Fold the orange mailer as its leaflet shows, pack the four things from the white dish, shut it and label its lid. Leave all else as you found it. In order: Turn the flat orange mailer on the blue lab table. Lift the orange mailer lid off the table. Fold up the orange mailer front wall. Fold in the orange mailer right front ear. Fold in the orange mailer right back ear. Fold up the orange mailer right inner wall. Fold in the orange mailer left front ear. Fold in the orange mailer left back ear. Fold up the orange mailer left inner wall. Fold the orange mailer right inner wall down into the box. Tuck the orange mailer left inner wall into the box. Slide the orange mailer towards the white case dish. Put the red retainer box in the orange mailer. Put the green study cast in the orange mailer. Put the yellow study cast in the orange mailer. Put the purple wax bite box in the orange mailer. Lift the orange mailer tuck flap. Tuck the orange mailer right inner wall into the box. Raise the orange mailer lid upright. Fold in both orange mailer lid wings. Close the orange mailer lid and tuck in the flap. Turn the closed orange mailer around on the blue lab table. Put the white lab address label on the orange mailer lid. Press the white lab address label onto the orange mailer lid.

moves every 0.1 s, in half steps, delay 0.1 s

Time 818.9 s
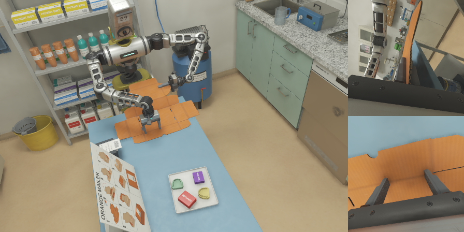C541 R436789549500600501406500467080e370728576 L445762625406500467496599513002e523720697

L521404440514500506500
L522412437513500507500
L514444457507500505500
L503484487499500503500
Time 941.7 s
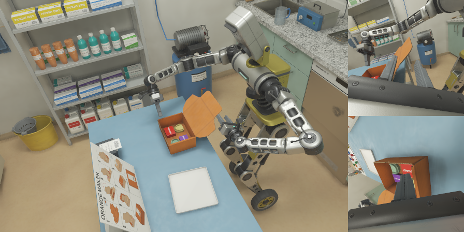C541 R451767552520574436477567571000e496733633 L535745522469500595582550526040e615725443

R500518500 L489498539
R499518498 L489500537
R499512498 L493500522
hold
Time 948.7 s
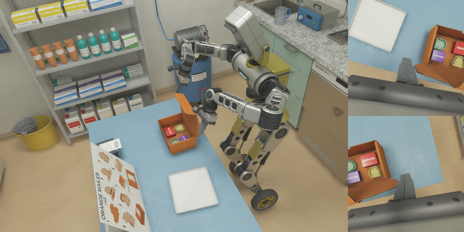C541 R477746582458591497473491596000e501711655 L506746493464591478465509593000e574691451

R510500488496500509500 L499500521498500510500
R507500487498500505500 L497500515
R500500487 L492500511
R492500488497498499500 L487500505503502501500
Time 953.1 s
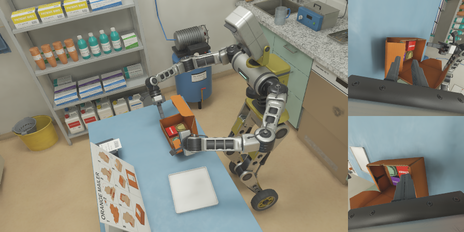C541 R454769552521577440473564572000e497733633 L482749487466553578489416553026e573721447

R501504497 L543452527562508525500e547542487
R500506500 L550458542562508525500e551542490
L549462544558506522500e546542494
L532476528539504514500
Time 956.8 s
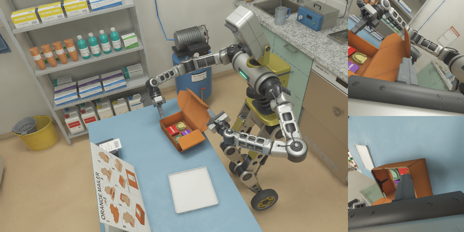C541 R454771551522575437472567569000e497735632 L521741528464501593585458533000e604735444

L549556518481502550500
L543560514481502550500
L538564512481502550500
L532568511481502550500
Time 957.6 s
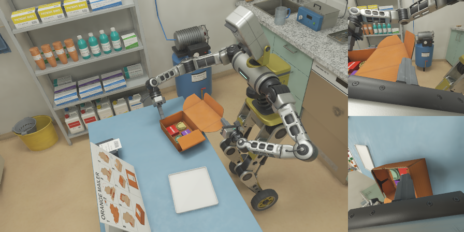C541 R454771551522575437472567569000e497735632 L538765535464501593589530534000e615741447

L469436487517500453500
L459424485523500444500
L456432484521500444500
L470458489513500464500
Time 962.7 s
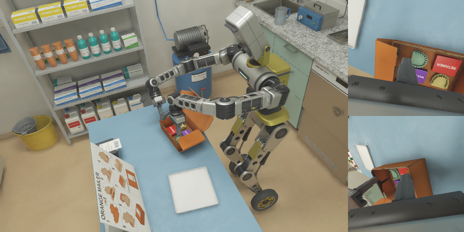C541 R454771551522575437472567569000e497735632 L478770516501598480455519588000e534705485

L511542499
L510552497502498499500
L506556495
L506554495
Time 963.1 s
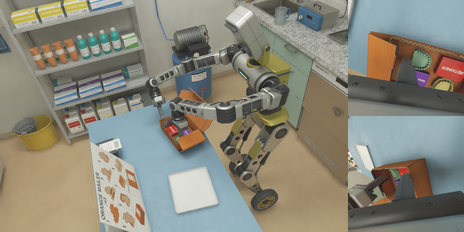C541 R454771551522575437472567569000e497735632 L480779516502598482453517586000e535708483

L504550495
L501544497
L494526505
L489510514
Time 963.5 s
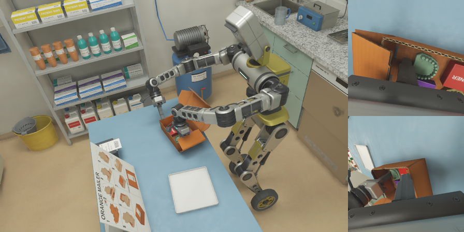C541 R454771551522575437472567569000e497735632 L481789516502598482453517586000e534714483

L488502520
L489502519
L508502507
L530500501
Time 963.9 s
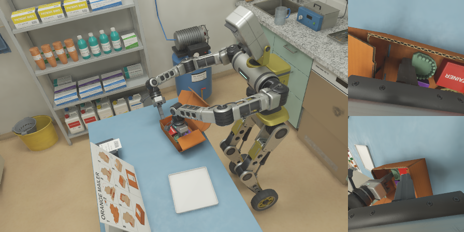C541 R454771551522575437472567569000e497735632 L480789519502598482453517586000e533715486

L539500502
L541502510
L539502516
L532502519
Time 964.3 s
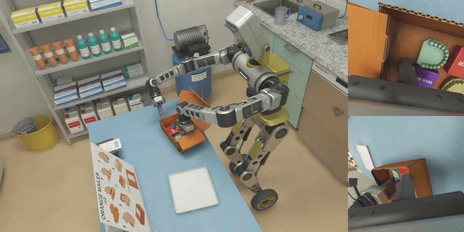C541 R454771551522575437472567569000e497735632 L490788521502598482453517586000e536713481

L516502519
L503502519
L494502519
L488500515
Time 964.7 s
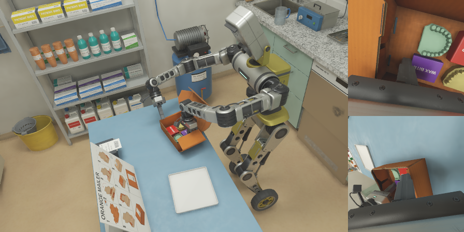C541 R454771551522575437472567569000e497735632 L492788525502598482453517586000e535713482

L485486501
L485470483
L479454477
L474444480501500502500
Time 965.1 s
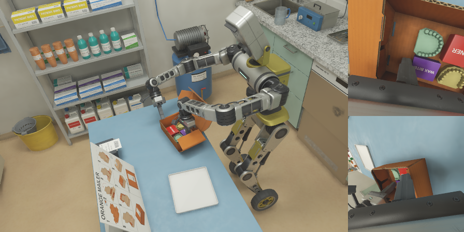C541 R454771551522575437472567569000e497735632 L489782523502598482453517586000e535710482

L471436483505500506500e512460487
L471434483511502512500e519462475
L473430482515502517500
L477434485516502519500
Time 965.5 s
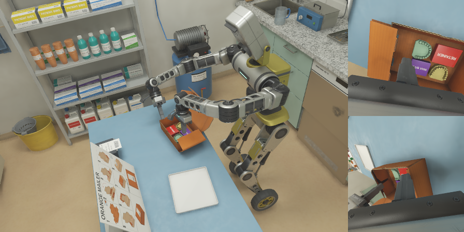C541 R454771551522575437472567569000e497735632 L484769520495599487452509588000e537704480

L484458490511502512500
hold
hold
hold
L503504474515506517540
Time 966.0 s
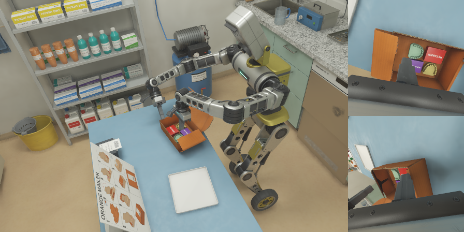C541 R454771551522575437472567569000e497735632 L481762519488599494453499588000e541701474

L507504452532510536540
L512502440539512541535
L513504446539512541500
L515512450535512538500
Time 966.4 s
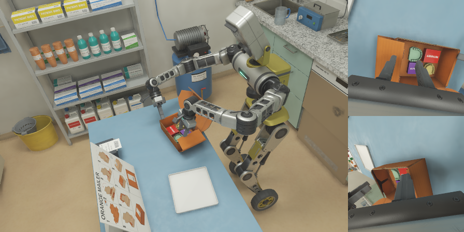C541 R454771551522575437472567569000e497735632 L483762511468594513461474588044e556705458

L518524451532512533500
L519538457530512528500
L517544467525512523500
L510546479518508518500
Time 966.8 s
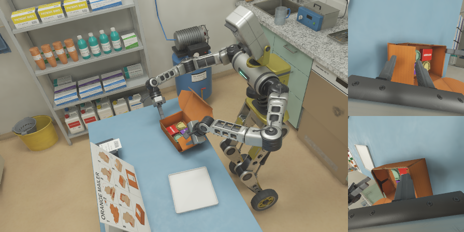C541 R454771551522575437472567569000e497735632 L487766501449577538479445581044e578716445

L502540490510504511500
L498526496505502504500
hold
hold
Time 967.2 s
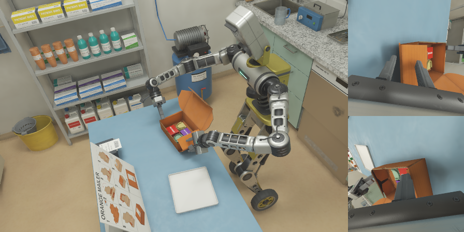C541 R454771551522575437472567569000e497735632 L489774498444568547488437576044e584722443

hold
L491502513498500496500
L484500526497498495500
L480500531494496492500
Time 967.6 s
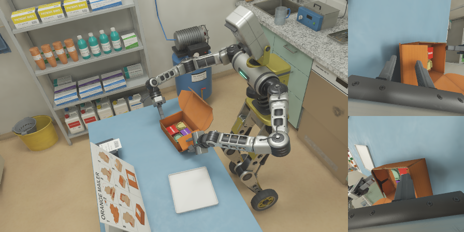C541 R454771551522575437472567569000e497735632 L488774499444568547488437577044e583722444

L481500530489496488500e454478512
Re501504497 L479502529482492482500e440472519
L480504526476490479500
L482506522468486476500
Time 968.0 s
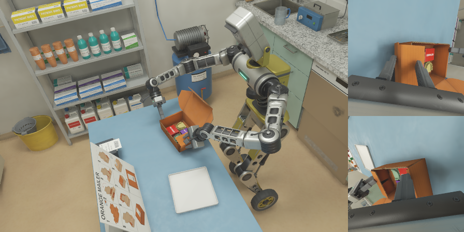C541 R454771551522575437472567569000e497735633 L485774506449577539479445581044e573718447

L486510516461484473500
L488508508456482475500
L493510499453482479500
L495516496459486485500
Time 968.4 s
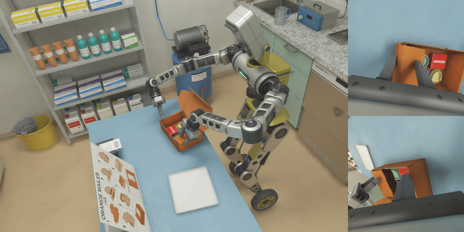C541 R454771551522575437472567569000e497734633 L482775509461592510462474589044e556712457

L497524495470490489500
L499538494483494488500e472498530
L499550494495496489500e484510517
L500552496501498488500e489524510
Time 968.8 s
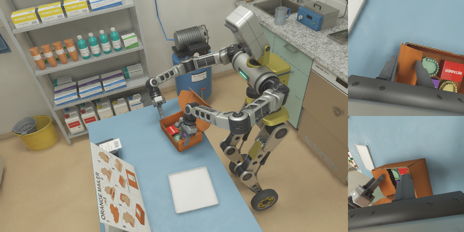C541 R454771551522574437472567569000e497735633 L482780508471594484453500588044e545710467

L501546497501500488500e491522509
L499528498501500493500
L499512498
hold
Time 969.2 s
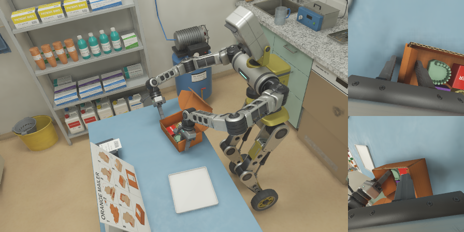C541 R454771551522575437472567569000e497735633 L482787508477596485453503588044e544713469

hold
hold
L499502498498500496466
L500502496495498496500
L500502496495498498500
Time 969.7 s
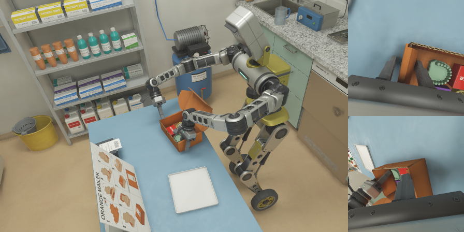C541 R454771551522575437472567569000e497735633 L482788508478596484452504588024e544713469

L498502496495498498500
L497502499494498496500
L497502499494498496500
L497502499
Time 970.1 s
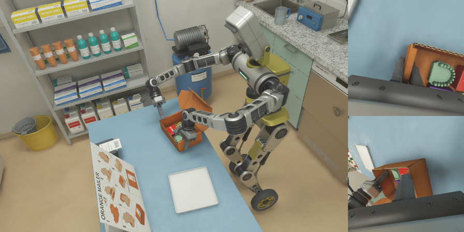C541 R454771551522575437472566569000e497735633 L483788507479596481452506587013e543712469

hold
hold
L500502496496498497510
L502504490496498500505
L501506493494500505500
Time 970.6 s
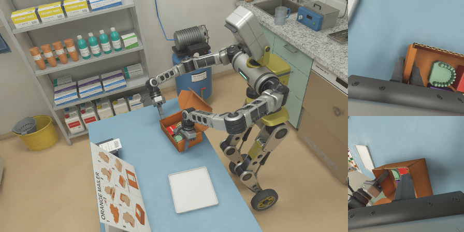C541 R454771551522575437472567569000e497735633 L483788506480596480451508587023e543712469

L500510496493500513500
L500514496492500515500
L500514496492500515500
L500516496492500515500
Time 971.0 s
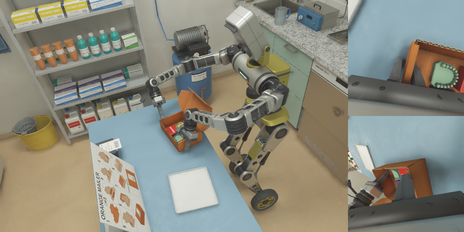C541 R454771551522575437472567569000e497735633 L483788506472593476451507587018e544712469

L503520496493500517500
hold
hold
L505526497494502505500
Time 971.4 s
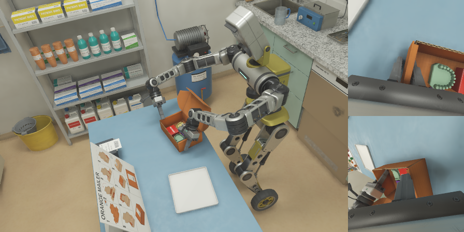C541 R454771551522574437472567569000e497735632 L483788506465590474450505586018e544712468

hold
hold
L505528497
L505530497
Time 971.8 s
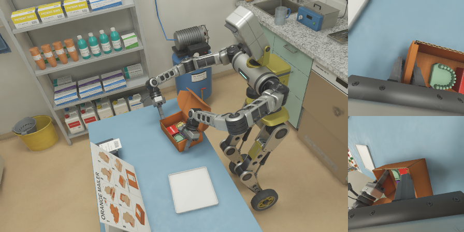C541 R454771551522574437472567569000e497735632 L483788506465590474450505586018e544712468

L505532497
hold
hold
R502512499 L504528498496502509494
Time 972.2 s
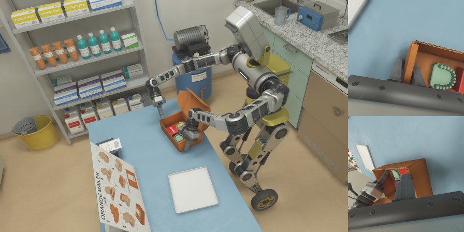C541 R455771551522574437472567569000e497735632 L483788506465590475450505586018e544712468

R504496498 L504522500498504510500
R504480498 L504516498496502511496
R501466497 L502510499496502511500
R499460498 L502506499498504510497
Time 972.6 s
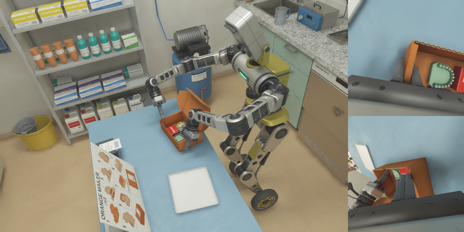C541 R455768551523575438473566570000e496733633 L483788507464591477450502587011e546712467

R501464497 L501502502498504510500
R502478499 L500502500498504510497
hold
L500504500
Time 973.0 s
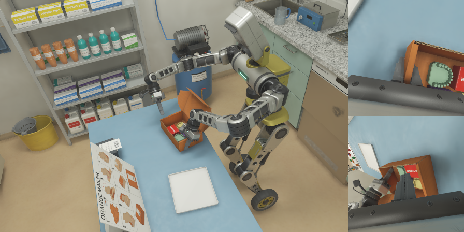C541 R455762551523576439472565570000e496731632 L483787507461590479451499587009e547712465

L500506500496502505497
hold
hold
hold
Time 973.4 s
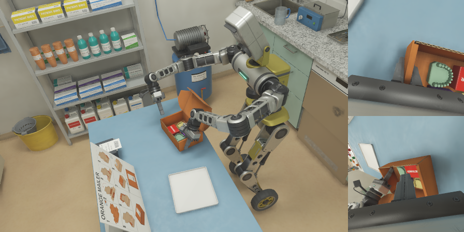C541 R455762551523576439473565570000e496731632 L483787507461589479452500588009e546712466

hold
hold
R499502498
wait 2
R500502500
hold
R499502503 L492506497497504504500
R496504505499504498500 L479506495498510505500
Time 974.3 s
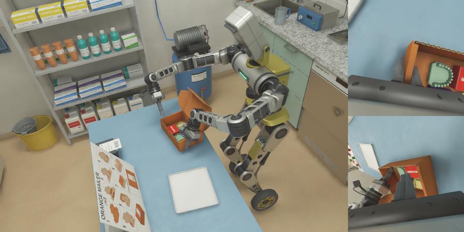C541 R455762551523576439473565570000e496731632 L483787507461590479452500588009e546712466

R495508507 L468506489498516505500
R495508507499504498500 L464506487498518505500
R495508507499506498500 L464506487496518506500
R495508507499506498500 L465506489496518506500
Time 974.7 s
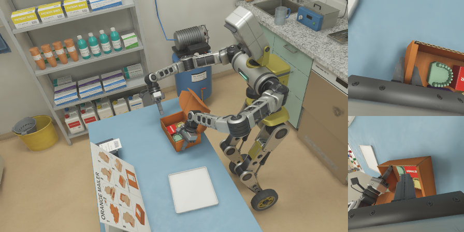C541 R454763552522575438475566571000e496732633 L478787506459590483461499592009e546713466

R495506507499504498500 L470506490498514505500
hold
hold
L494504496
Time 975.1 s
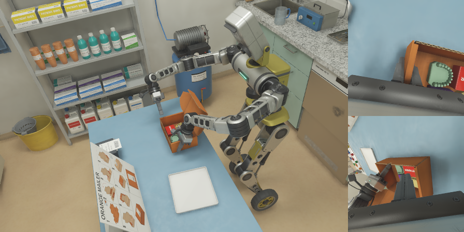C541 R453764553521574436478567571000e497733635 L473787505458590487469499595009e546713466

hold
hold
R504518503 L495506496497500508523
R505532506e507510514 L495500496498500505500e499494498
R504534507 L496480497503500492500
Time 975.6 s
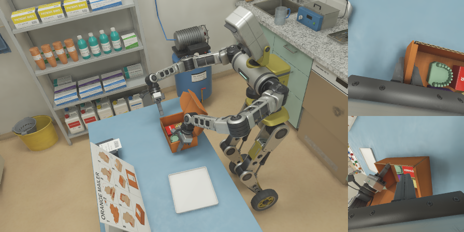C541 R454766554521574436478567571000e497733635 L473787504457589487469499595026e546713466

R501524502 L498454501508502480500
R502516499 L501434502514502475500
R500510500 L505428497520504472500
R500510500500500500500 L507424487529506474500
